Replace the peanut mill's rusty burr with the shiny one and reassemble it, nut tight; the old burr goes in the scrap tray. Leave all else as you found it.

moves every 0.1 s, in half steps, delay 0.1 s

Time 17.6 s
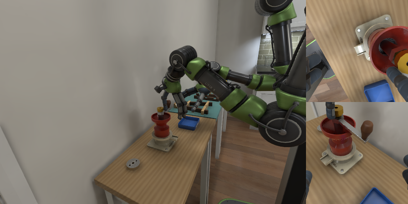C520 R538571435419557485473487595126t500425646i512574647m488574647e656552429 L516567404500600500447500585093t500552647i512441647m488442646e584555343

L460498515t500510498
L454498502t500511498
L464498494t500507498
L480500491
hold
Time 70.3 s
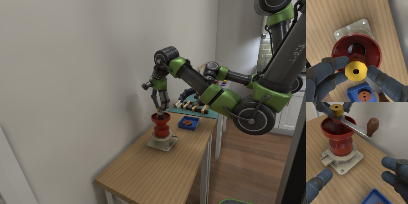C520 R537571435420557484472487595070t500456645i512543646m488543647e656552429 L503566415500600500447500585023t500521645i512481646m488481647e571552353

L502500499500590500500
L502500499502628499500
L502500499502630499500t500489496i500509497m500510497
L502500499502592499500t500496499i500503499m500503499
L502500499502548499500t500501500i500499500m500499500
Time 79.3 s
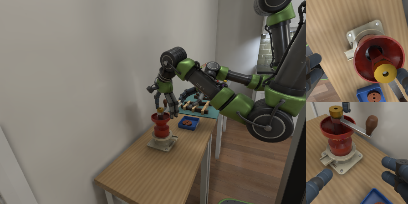C520 R538571435419557485473487595070t500456645i512543646m488543647e656552429 L508567406500600500447500585105t500564644i512442647m488442647e578554347

Lt500498501
Lt500497501
Lt500497501
L502498499t500496501
hold
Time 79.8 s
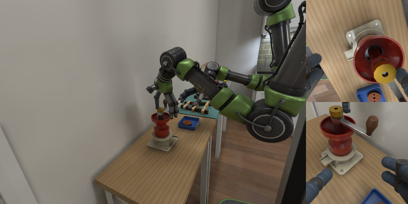C520 R537571435420557485473487595070t500456645i512543646m488543647e656552429 L508567406500600500447500585104t500563645i512442647m488442647e578554347

L501500497t500496501
hold
Lt500496501
Lt500495501
hold
L509498499t500495500
L522498501
L532500499t500495500
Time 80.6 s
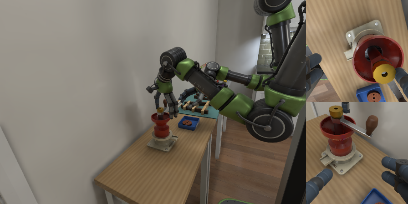C520 R537571435420557485473487595070t500456645i512543646m488543647e656552429 L508567406500600500447500585102t500561645i512442647m488442647e578554347

L540500492
L538498481t500493501
L532498471
L519498462t500490502
L504498457
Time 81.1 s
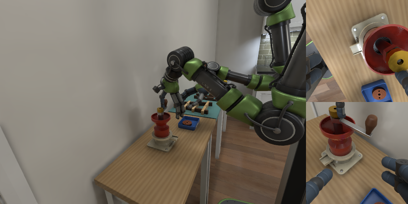C520 R537571435419557485473487595070t500456645i512543646m488543647e656552429 L515567405500600500448500585105t500564644i512442647m488442647e582555344

L489500455t500490502
L474500462
L463502471t500498501
L461500486t500504500
L466498502t500507500
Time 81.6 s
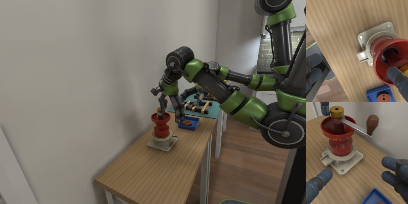C520 R537571434420557485472487595070t500456645i512543646m488543647e656552429 L511567397500600500448500585094t500553647i512442647m488442647e584555341

L472498515t500507499
L476498517t500508499
L475498509t500510498
L477498509t500511498
L481498519t500506498
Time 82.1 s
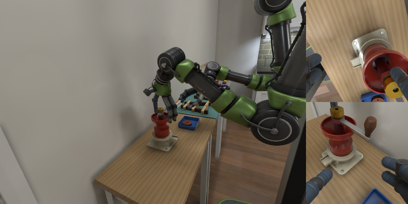C520 R537571435420557485473487595070t500456645i512543646m488543647e656552429 L505568399500600500447500585101t500560646i512442647m488442647e578555344

L487498532t500492500i500507500m500508500
L494498536t500487501i500511500m500512500
L500498538t500487501m500512500
L503500536t500488500i500511500m500512500
L503498536t500489500i500511500m500512500
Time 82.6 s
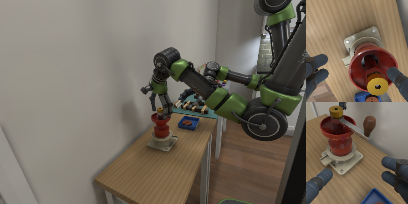C520 R537571435420557485473487595070t500456645i512543646m488543647e656552429 L502568405500600500447500585082t500551646i512451647m488453647e574553348

L503498536t500489500i500511500m500512500
L502498534t500488500i500511500m500512500
L502500534t500488500i500512500m500511500
L502498527t500490500i500505500m500505500
Lt500495500i500506500m500504500
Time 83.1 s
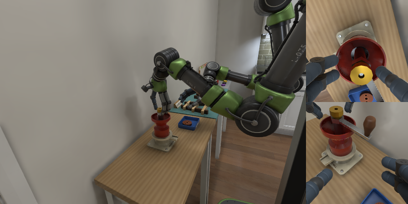C520 R537571435420557485473487595070t500456645i512543646m488543647e656552429 L502568413500600500447500585049t500534646i512467647m488469647e572552351

L503498505t500497499i500503499m500503499
Lt500493498i500507499m500507499
Lt500497499i500502499m500502499
Lt500500501i500501500m500499500
Lt500500501i500501500m500500501
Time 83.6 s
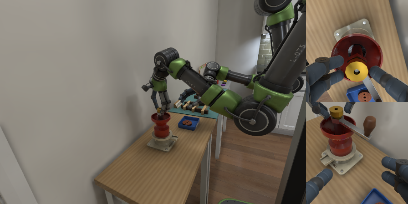C520 R537571435420557485473487595070t500456645i512543646m488543647e656552429 L503567414500600500447500585038t500528645i512473646m488473646e572552352

Lt500495499i500504499m500504499
Lt500495500i500504500m500504500
L503498498500498500500t500495500i500504500m500505500
Lt500497501i500503501
Lt500501500i500504500m500504500
L501500497500522500500t500498499i500501500m500501500
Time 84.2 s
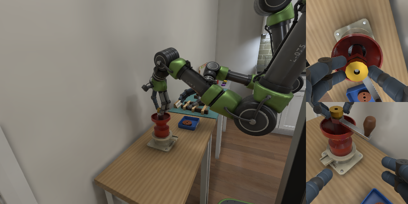C520 R537571435420557485473487595070t500456645i512543646m488543647e656552429 L503567414500600500447500585029t500523646i512477646m488478646e572552352

L501500497500562500500t500489496i500506498m500506498
L501500497500598500500t500480493i500512496m500512496
L502500499500616500500t500474488i500518493m500518493
L503498498500622500500t500476489i500515494m500516494
L502498496502622499500t500477490i500514495
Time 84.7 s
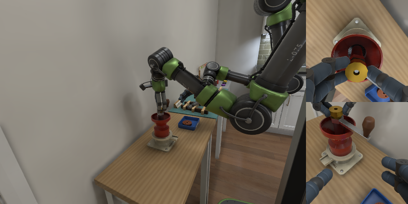C520 R537571435420557485473487595070t500456645i512543646m488543647e656552429 L503568415500600499489501599022t500521644i512482645m488481645e568551353

L502496496502602499500t500479491
L502496496502564499500t500479492
Li500513496m500515495
Lt500480492
hold
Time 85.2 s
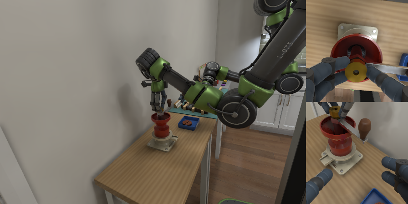C520 R537571435420557485473487595070t500456645i512543646m488543647e656552429 L503568415500600500550500587022t500520644i512482645m488481645e560548356

hold
L501498494500498500500t500490497i500507498m500507498
Lt500499500i500501500m500501500
Lt500501500i500498500m500499500
L502498496500492500500t500502500i500497500m500497500
L501498497500464500500t500503500i500496500m500496500
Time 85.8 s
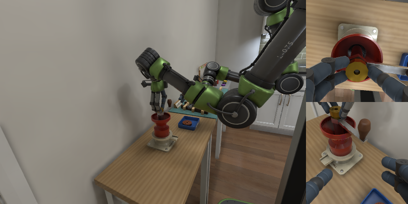C520 R537571435420557485473487595070t500456645i512543646m488543647e656552429 L503568414500600500550500587025t500523645i512480646m488480646e560548356

L501498497500432500500t500502499
L502498499500408500500
L503498498500404500500
L502498499500430500500
hold
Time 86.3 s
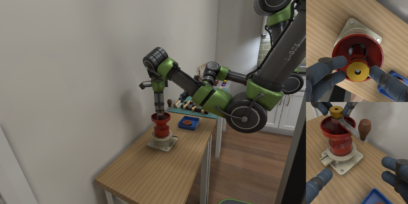C520 R537571435420557485473487595070t500456645i512543646m488543647e656552429 L503567414500600500499500600031t500525644i512477646m488477646e566550354

L500500500501488502500
L502500499t500499502i500502501m500503501
Lt500498502i500503501
Lt500497501i500504501m500504501
Lt500495500i500505500m500505500
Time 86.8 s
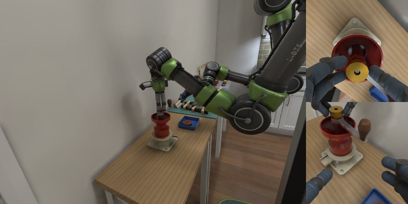C520 R537571435420557485473487595070t500456645i512543646m488543647e656552429 L503568414500600500489500599029t500525646i512479647m488479647e568551353

Lt500499500i500505500m500506500
Li500506500m500506500
Lt500492497i500505498m500506498
Lt500478491i500514494m500515494
Lt500466483i500523489m500524489
Lt500465481i500525488m500526487
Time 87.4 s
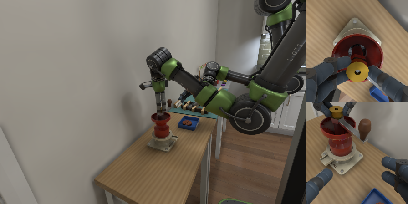C520 R537571435420557485473487595070t500456645i512543646m488543647e656552429 L503568414500600500490500599022t500522645i512483646m488483647e568551353

L502498499500504500500i500525488m500527487
L502496499500520500500i500526488
L502496499500538500500t500467483
L502496499500552500500
L502496499502554499500
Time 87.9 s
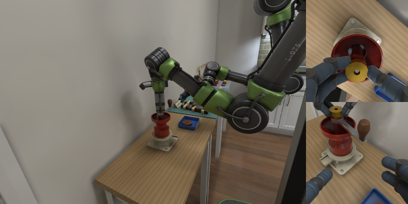C520 R537571435420557485473487595070t500456645i512543646m488543647e656552429 L503568414500600499503501600021t500521644i512483646m488483647e567551353

L501496497502540499500
hold
hold
hold
Lt500474488i500520491m500521491
Lt500491497i500507498m500507498
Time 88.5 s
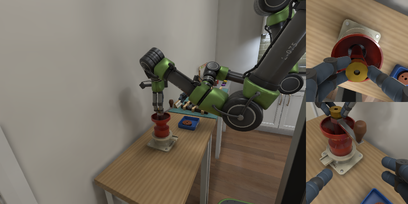C520 R537571435420557485473487595070t500456645i512543646m488543647e656552429 L503568414500600500524500597021t500521644i512483646m488483647e563549355

Lt500501500i500499500m500499500
Lt500502500i500498500m500498500
L502498499t500503500i500497500m500497500
Lt500503500i500496500m500496500
Lt500505500i500493500m500492499
hold
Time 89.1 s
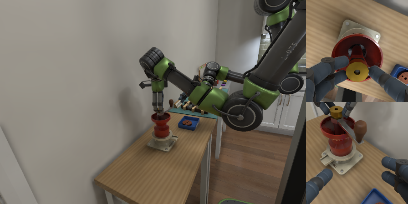C520 R537571435420557485473487595070t500456645i512543646m488543647e656552429 L503567414500600500524500597030t500526645i512479647m488479647e563549355

Lt500501501m500496500
hold
L503500498500496500500
L503500498500466500500
L503498498500432500500
L502498499501408502500
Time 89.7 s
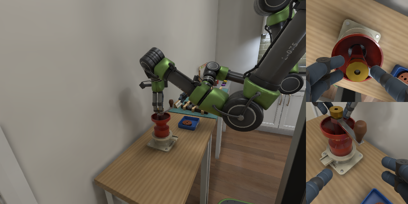C520 R537571435420557485473487595070t500456645i512543646m488543647e656552429 L503568414500600500520500598037t500528646i512474647m488473647e564549354

L502498499501404502500
L503498501501432502500
L502498499501464502500
hold
Lt500495500i500504500m500505500
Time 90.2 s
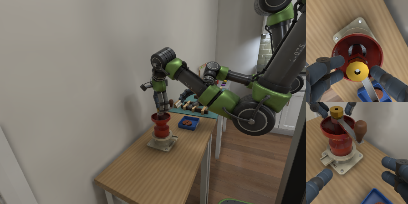C520 R537571435420557485473487595070t500456645i512543646m488543647e656552429 L503567414500600501465500594037t500528646i512474647m488474647e570552352

Lt500494500i500505500
Lt500494500i500505500m500506500
Lt500497500i500505500m500506500
Lt500500499i500505500m500506500
Li500505500m500506500
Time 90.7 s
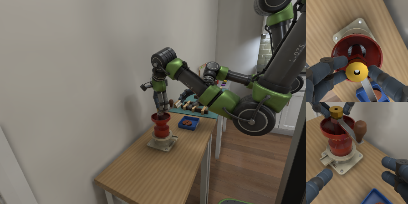C520 R537571435420557485473487595070t500456645i512543646m488543647e656552429 L503567414500600500464499593027t500523646i512479647m488479647e571552352

Li500505500m500501499
Lt500492498i500504499m500506498
Lt500478492i500513495m500515494
Lt500468485i500522490m500524490
L502498499500504500500t500474489i500518492m500520492
L502498499500530500500
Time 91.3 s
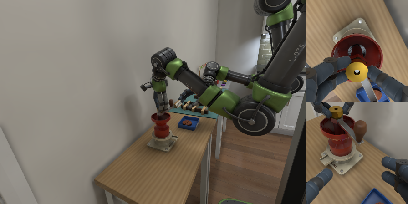C520 R537571435420557485473487595070t500456645i512543646m488543647e656552429 L503568414500600500464500593021t500521645i512483646m488482647e571552352

L503498498500558500500t500473487i500521490m500523490
L503498498500582500500t500476490i500518492m500520492
L502498499500586500500t500473488i500521491m500522491
L501498497500564500500t500470485i500524489m500524489
Lt500467483i500527487m500526488
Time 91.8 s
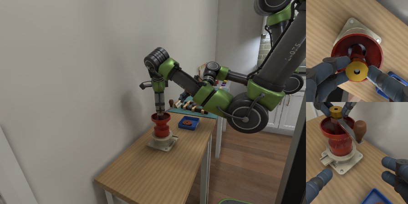C520 R537571435420557485473487595070t500456645i512543646m488543647e656552429 L503568415500600500508500600021t500521645i512482647m488484646e566550353

Li500529486m500524488
Lm500522489
hold
Lt500475489i500523491m500517493
L499498498t500491497i500508498m500506498
L501500497t500501500i500499500m500499500
Lt500502500i500498500m500498500
L502496499t500499500i500500499m500500499
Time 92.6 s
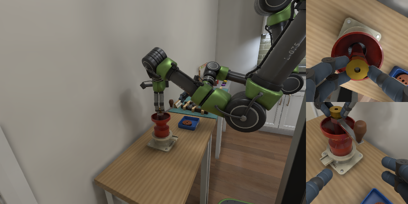C520 R537571435420557485473487595070t500456645i512543646m488543647e656552429 L504568414500600500517500598022t500522645i512480647m488485646e565550354

L502478499t500500499i500499500m500499500
L501454494501498502500t500506500i500493500m500491500
L502434477502500508500t500517500i500483500m500478500
L505428455503500517500t500523501i500478500m500472500
L510446428505500527500t500515501i500483500m500480500
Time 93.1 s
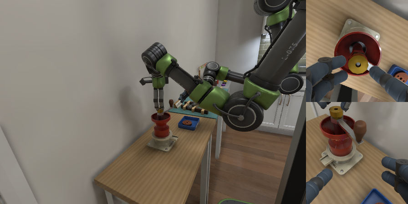C520 R537571435420557485473487595070t500456645i512543646m488543647e656552429 L503562413499600500517500599037t500529645i512473647m488476646e564549355

L511468411505500535500i500491500m500490500
L514486400505500539500
L512492398506500541500
L510494398506500541500
L509496400506500541500
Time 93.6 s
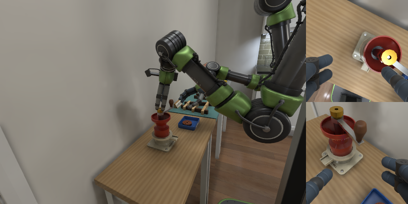C520 R537571435420557485472487595070t500456645i512543646m488543647e656552429 L505554396474597505518500598070t500544646i512457647m488457647e576554344

L510494402505500539500
L512494408505498539500
L509494424506498532500
L508496444503498524500
L503498467501500513500
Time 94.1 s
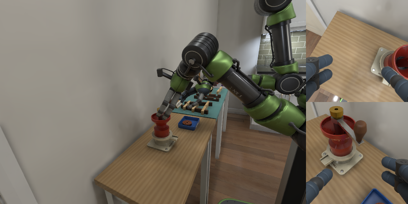C520 R537571435420557485473487595070t500456645i512543646m488543647e656552429 L506553376448585509517500599070t500544646i512457647m488457647e599556334

hold
L501500497
hold
hold
hold
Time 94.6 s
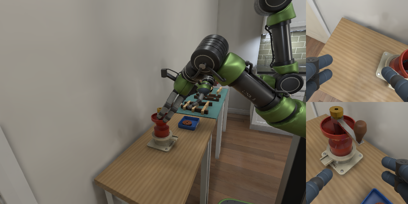C520 R537571435420557485473487595070t500456645i512543646m488543647e656552429 L506553372443582510517500599070t500544646i512457647m488457647e604555333

hold
L504500500
hold
hold
hold
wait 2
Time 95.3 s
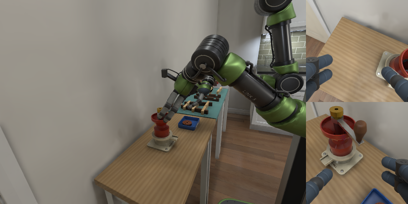C520 R537571435420557485473487595070t500456645i512543646m488543647e656552429 L506553372443582510517500599070t500544646i512457647m488457647e604555333

hold
hold
hold
hold
hold
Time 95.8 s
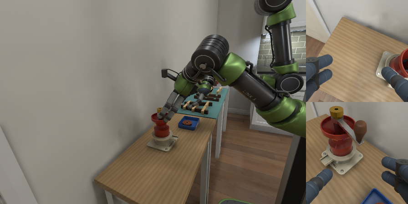C520 R537571435420557485473487595070t500456645i512543646m488543647e656552429 L506553372443582510517500599070t500544646i512457647m488457647e604555333

hold
hold
hold
hold
hold
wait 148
done
